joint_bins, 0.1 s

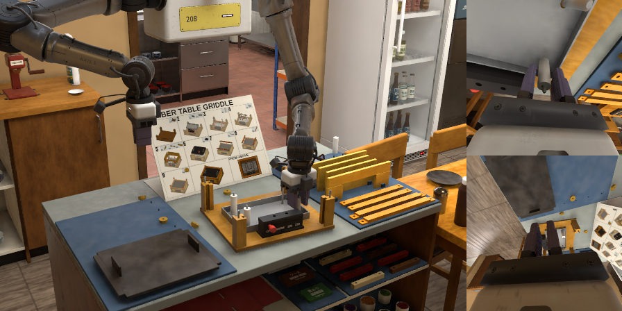R joints 66 74 -95 130 66 -73 -25, 341 -339 334, 0 -1 -100, -99 10 -1, 13. L joints 15 14 -44 80 21 -81 39, 410 114 69, 0 0 -100, 0 100 0, 29. Torso joints 653. Base. Camera 1614 -820 846, -80 47 -38, 51 86 0

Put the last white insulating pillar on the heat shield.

128 128 128 128 128 128 128 34 128 129 128 132 128 124 129 93 128 128 128 128
